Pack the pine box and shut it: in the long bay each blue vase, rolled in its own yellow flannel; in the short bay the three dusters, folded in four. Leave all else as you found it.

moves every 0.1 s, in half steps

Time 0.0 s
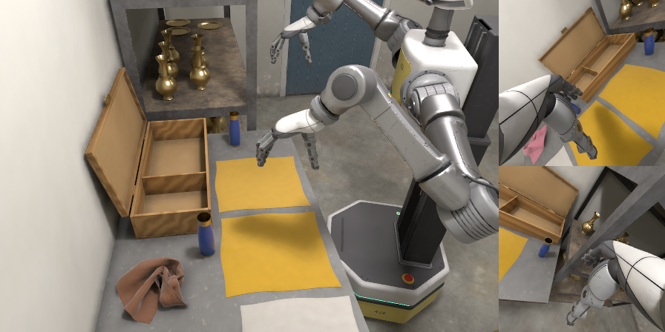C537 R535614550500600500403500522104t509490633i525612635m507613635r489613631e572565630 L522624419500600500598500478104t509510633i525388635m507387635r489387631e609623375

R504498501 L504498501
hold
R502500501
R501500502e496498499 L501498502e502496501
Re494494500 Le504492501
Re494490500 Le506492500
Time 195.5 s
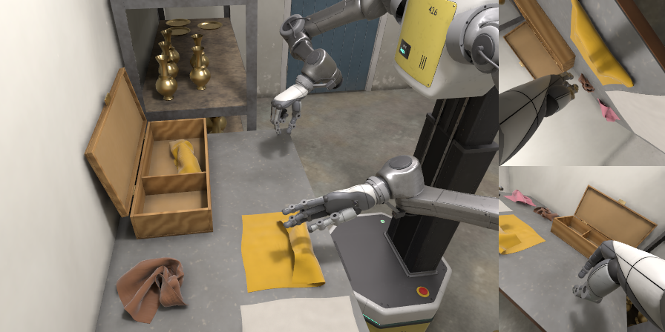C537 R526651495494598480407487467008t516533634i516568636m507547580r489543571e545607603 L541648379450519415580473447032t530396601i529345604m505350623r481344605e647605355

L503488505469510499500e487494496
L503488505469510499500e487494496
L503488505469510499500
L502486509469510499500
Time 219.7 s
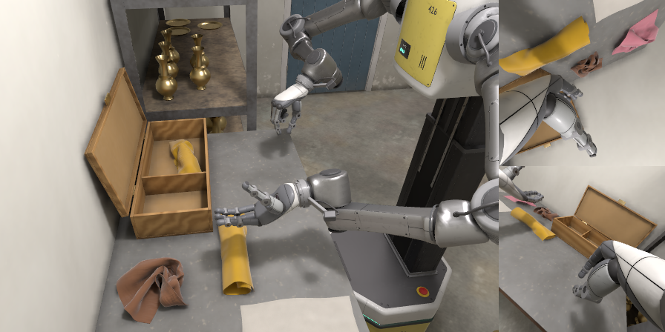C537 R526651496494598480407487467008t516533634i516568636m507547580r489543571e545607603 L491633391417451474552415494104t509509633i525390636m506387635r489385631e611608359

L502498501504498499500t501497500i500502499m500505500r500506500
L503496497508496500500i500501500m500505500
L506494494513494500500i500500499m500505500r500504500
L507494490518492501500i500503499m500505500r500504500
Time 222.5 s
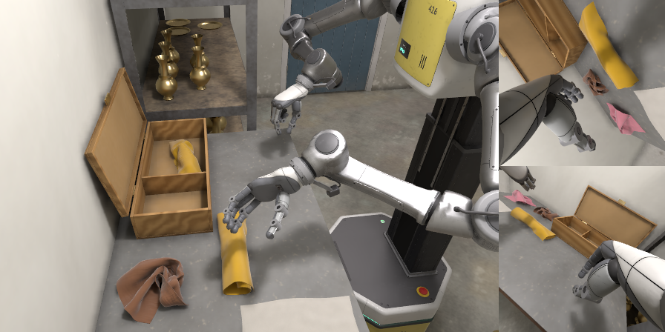C537 R526651496494598480407487467008t516533634i516568636m507547580r489543571e545607603 L500638378458535416578467447087t510500634i525397635m506397635r489396632e614619365

L502508509529484502500
L502508509527484502500
L502510513525484501500
L502510513527484502500
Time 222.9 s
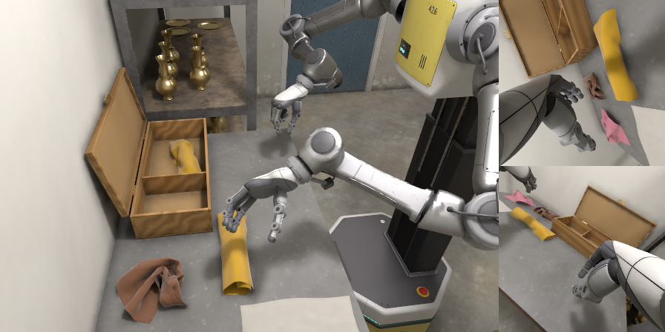C537 R526651496494598480407487467008t516533634i516568636m507547580r489543571e545607603 L500641379466550420584478450087t510500634i525397635m506397635r489396632e613623369

L502510515527486502500
L502512513527486502500
L502512513527484502500
L502512515527484502500e491516516
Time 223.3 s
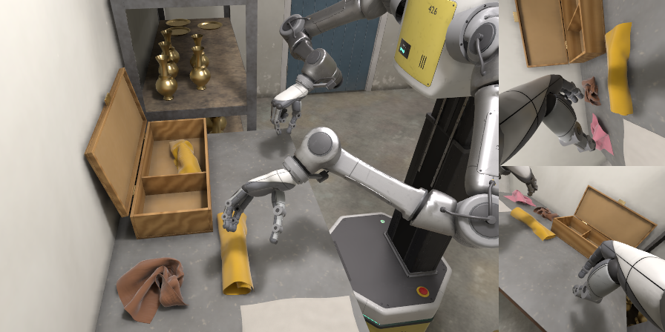C537 R526651496494598480407487467008t516533634i516568636m507547580r489543571e545607603 L501645383475566430590489458087t510500634i525397635m506397635r489396632e612628373

L502512515527484502500
L502512513527484502500
L503512511527484502500
L501510511527484502500
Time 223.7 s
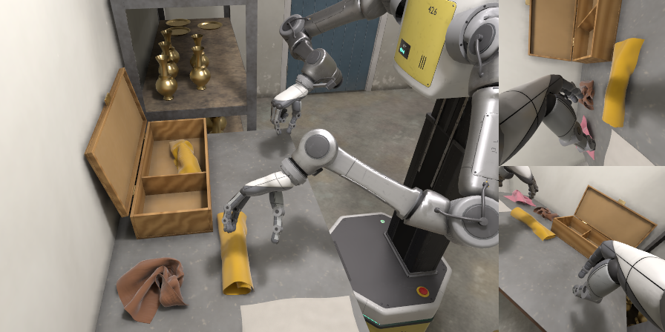C537 R526651496494598480407487467008t516533634i516568636m507547580r489543571e545607603 L501649386482579442595498468087t510500634i525397635m506397635r489396632e611631377

L498510512526484504500
L494510513526484504500
L492510514526486504500
L490510514526484504500
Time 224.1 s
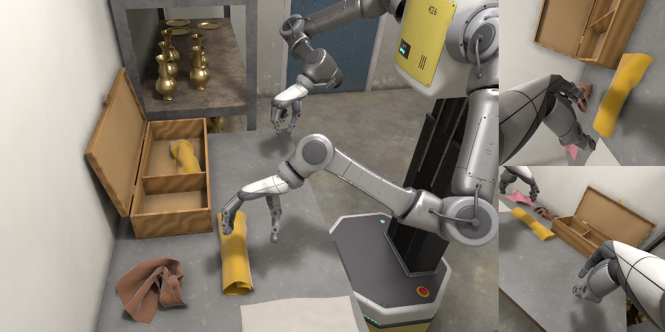C537 R526651496494598480407487467008t516533634i516568636m507547580r489543571e545607603 L500652389485588455597505478087t510500634i525397635m506397635r489396632e610636382

L488512513526484504500
L485510514526484504500
L485512514526484504500
L483512516526484504500
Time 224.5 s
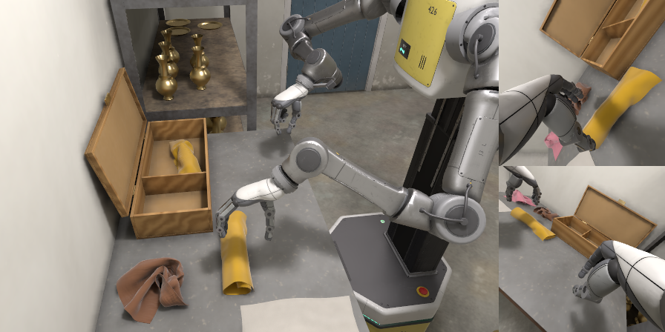C537 R526651496494598480407487467008t516533634i516568636m507547580r489543571e545607603 L496655392488596474599511493087t510500634i525397635m506397635r489396632e608639388

L481512515526484504500
L481510515526484504500
L483510516524486503500
L486508512520488504500
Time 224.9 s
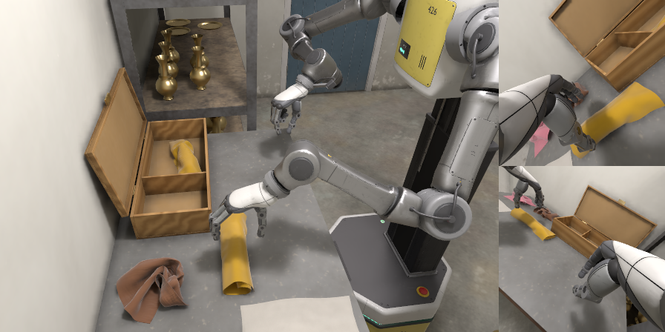C537 R526651496494598480407487467008t516533634i516568636m507547580r489543571e545607603 L492658396487599492599513507087t510500634i525397635m506397635r489396632e605642394

L489506507513490504500
L494502506508494502500
hold
hold
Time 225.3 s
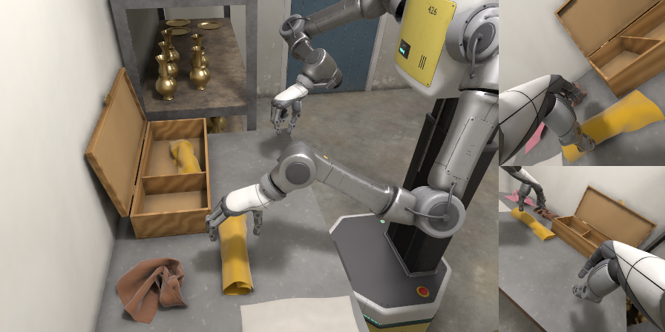C537 R526651496494598480407487467008t516533634i516568636m507547580r489543571e545607603 L490659398486599498598514513087t510500634i525397635m506397635r489396632e604643396

hold
L501508502501500498500
L501522502501500496500
L499538502502500494500
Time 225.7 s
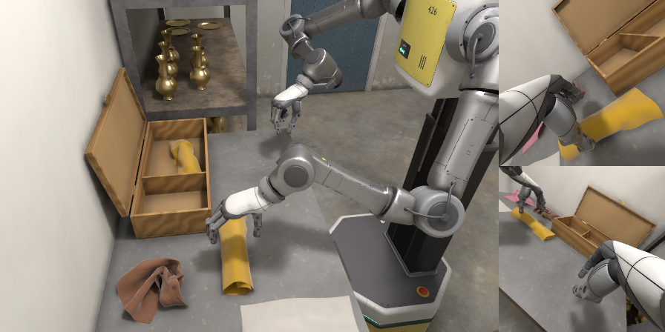C537 R526651496494598480407487467008t516533634i516568636m507547580r489543571e545607603 L490663398488599499598512513087t510500634i525397635m506397635r489396632e604644397

L499550504500500492500
L501556504500500492500
L501554502500500494500
L502542501
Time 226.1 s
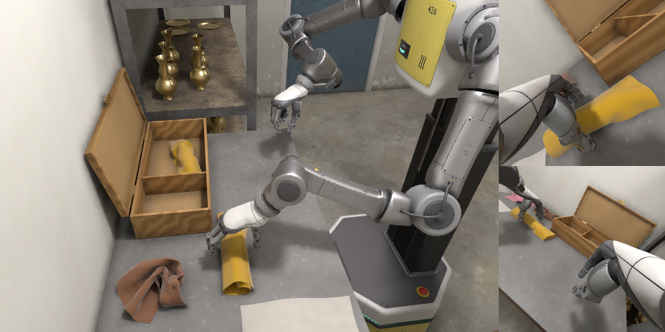C537 R526651496494598480407487467008t516533634i516568636m507547580r489543571e545607603 L490675398494600499599506513087t510500634i525397635m506397635r489396632e603645399

L502528501501500498500
hold
L501502502
hold
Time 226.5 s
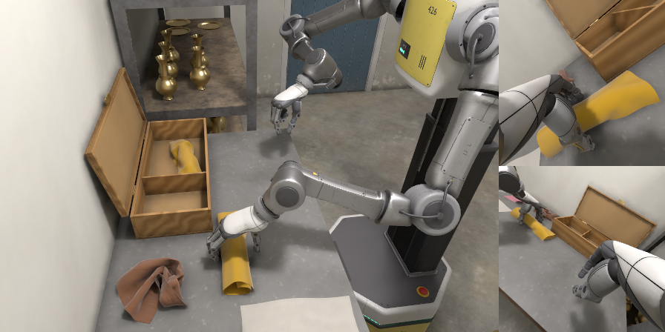C537 R526651496494598480407487467008t516533634i516568636m507547580r489543571e545607603 L490678398495600499599505513087t510500634i525397635m506397635r489396632e604645400

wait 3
Lt500498500i500505500m500504500r500503500
Lt501496500i500506500m500505500r500504500
Li500506500m500505500r500504500
Lt501497500i500506500m500505500r500504500
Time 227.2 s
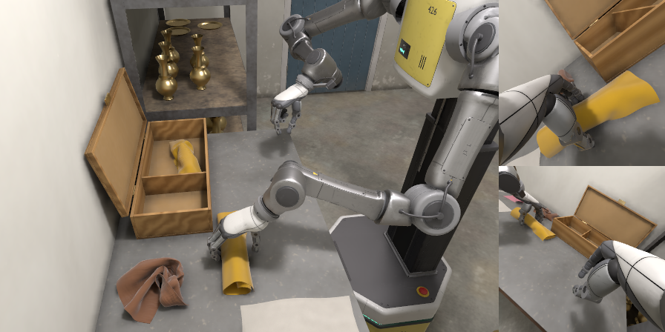C537 R526651496494598480407487467008t516533634i516568636m507547580r489543571e545607603 L490678398495600499599505513078t511497634i524403635m506402635r489400632e604645400

Lt501497500i500506500m500505500r500504500
Lt501497500i500506500m500505500r500504500
Lt501496500i500506500m500505500r500505500
Lt501496500i500506500m500505500r500505500
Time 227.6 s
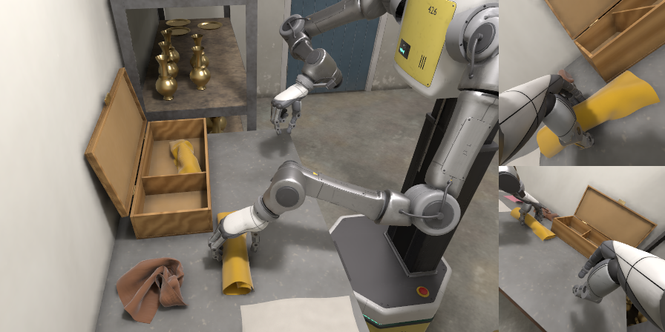C537 R526651496494598480407487467008t516533634i516568636m507547580r489543571e545607603 L490678398495600499599505513067t511493634i524411635m506408635r489406631e604645400

Lt501496500i500505500m500505500r500505500
Lt501496500i500505500m500505500r500505500
Lt501496500i500505500m500505500r500505500
Lt501496500i500505500m500505500r500505500
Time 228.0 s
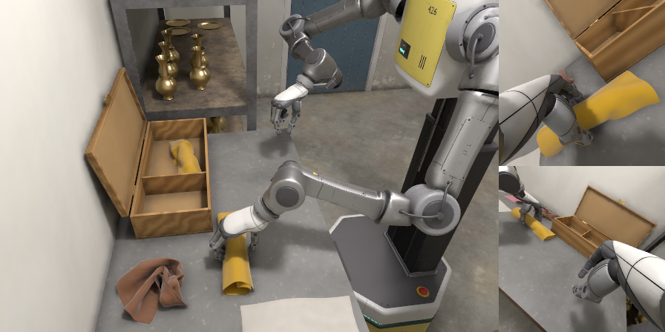C537 R526651496494598480407487467008t516533634i516568636m507547580r489543571e545607603 L490678398495600499599505513056t512488634i524417635m506415635r489412631e604645400

Lt501495500i500504500m500505500r500505500
Lt501495500i500504500m500505500r500505500
Lt501495500i500504500m500505500r500505500
Lt501496500i500504500m500505500r500505500
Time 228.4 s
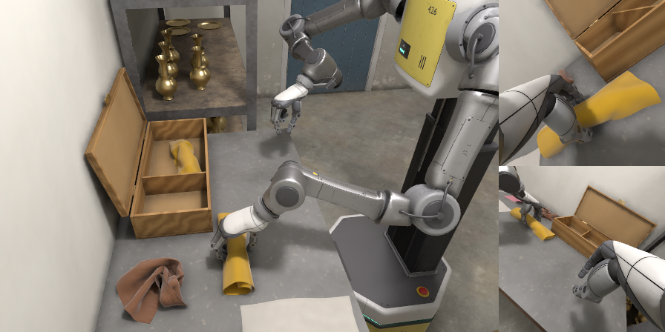C537 R526651496494598480407487467008t516533634i516568636m507547580r489543571e545607603 L490678398495600499599505513045t513482634i524422635m506420635r489418632e604645400

Lt501496500i500504500m500505500r500505500
Lt501496500i500504500m500505500r500505500
Lt501495500i500504500m500505500r500505500
Li500505500m500506500r500506500
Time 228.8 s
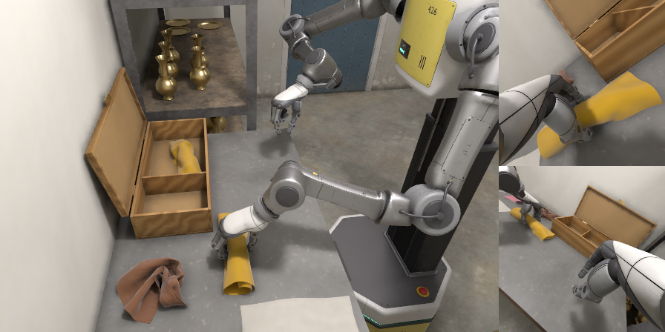C537 R526651496494598480407487467008t516533634i516568636m507547580r489543571e545607603 L490678398495600499599505513043t513483634i525425636m506423636r489423632e604645400

Lt500499500i500505500m500506499r500506500
Li500506500m500507499r500506499
Li500507500m500507499r500507499
Li500507499m500506499r500507499
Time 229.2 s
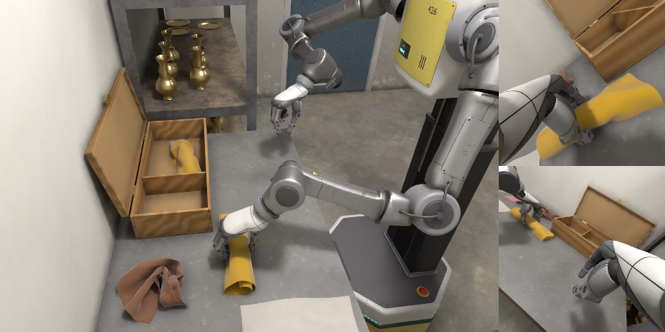C537 R526651496494598480407487467008t516533634i516568636m507547580r489543571e545607603 L490678398495600499599505513043t512487634i525429636m506427636r489428632e604645400

Li500508499m500507499
Lt501496499i500508499m500507499r500506500
Lr500506500
Lt501495500i500502499m500507499r500506499
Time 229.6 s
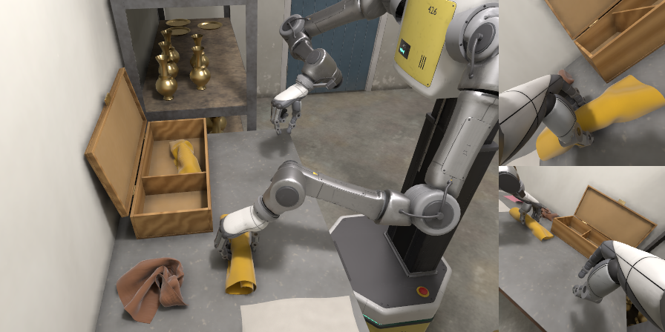C537 R526651496494598480407487467008t516533634i516568636m507547580r489543571e545607603 L490678398495600499599505513043t512491634i525434636m506432636r489432632e604645400

Lt501494500m500507499r500507499
Lt501494500r500508499
Lt501490500i499504499m500503498
Lt502483499i499507498m500504497r500504498
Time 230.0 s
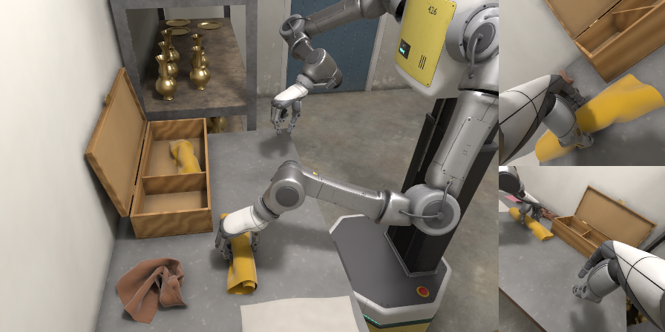C537 R526651496494598480407487467008t516533634i516568636m507547580r489543571e545607603 L490678399495600499599505513043t511493634i525434635m506434636r489435633e604645400

Lt502476498i498510497m500505497r500506498
Lt502475498i499511497
Lt502475498r500505498
Lt502475498m500506498r500506498
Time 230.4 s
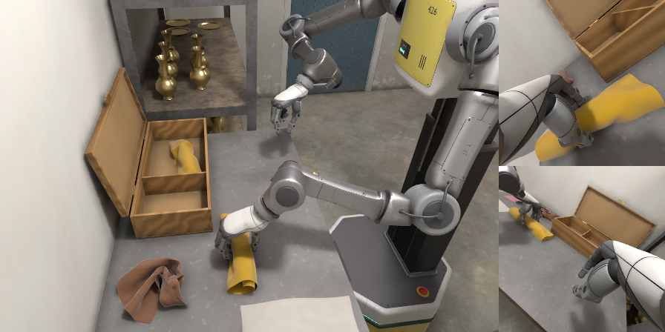C537 R526651496494598480407487467008t516533634i516568636m507547580r489543571e545607603 L490678399495600499599505513041t512492634i526435636m506434635r489434633e604645400

Lt502475498
Lt502475498r500506498
Lt502475497i498511496
Lt502475497m500507497
Lt502475497
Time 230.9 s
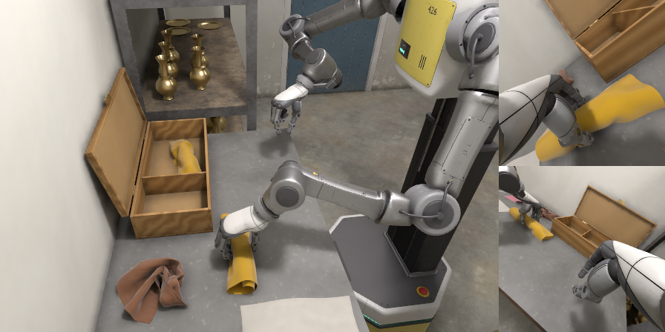C537 R526651496494598480407487467008t516533634i516568636m507547580r489543571e545607603 L490678398495600499599505513041t512491634i526435636m507434636r489434633e604645400

Lt502475498
Lt502475498m499507498
Lt502474498
Lt502474498
Lt502474497i498511496
Lt502474497
Lt502474497
Lt502474497
Lt502474497
Lt502474497
Lt502474497
Lt502474497
Lt502474497
Lt502474497
Lt502474497
Lt502474497
R503498503 L502494501t502474497
